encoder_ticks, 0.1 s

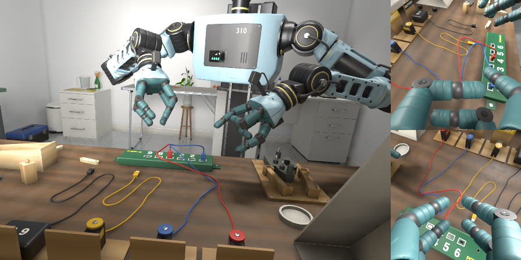R joints 48 40 -54 120 54 -71 107, 486 -36 874, 41 48 -78, 75 -66 -1, 16, tips 19 -16 131, 19 16 131, -19 16 131, -19 -17 131. L joints 4 62 -21 132 64 -44 84, 445 134 851, 50 -62 -60, -77 -63 1, 8, tips 19 45 131, 19 20 93, -19 -45 131, -19 -20 93. Torso joints 608. Base. Camera 935 287 1002, -86 -42 -27, -45 89 6
2592,2505,1433,3408,2667,1236,3260,16,19,-16,131,19,16,131,-19,16,131,-19,-17,131,2094,2753,1806,3551,2774,1543,3001,8,19,45,131,19,20,93,-19,-45,131,-19,-20,93,608,0,0,2048

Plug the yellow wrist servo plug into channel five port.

2703,2388,1396,3243,2706,1081,3267,16,19,-16,131,19,16,131,-19,16,131,-19,-17,131,2253,2552,1679,3531,2606,1385,3121,8,19,45,131,19,20,93,-19,-45,131,-19,-20,94,608,0,0,2048
